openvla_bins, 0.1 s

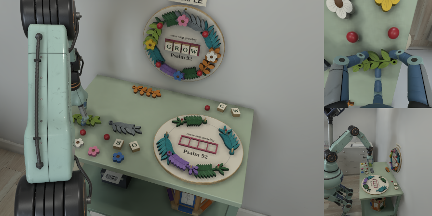R -310 35 1135, -4 74 67, -67 -52 53, 51, tips 0 -33 146, 32 18 146, -26 15 146. Base. Camera 812, 4 -74 -67

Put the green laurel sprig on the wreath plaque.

128 127 128 128 128 128 62 128 128 128 128 128 128 128 128 128 128 128 128
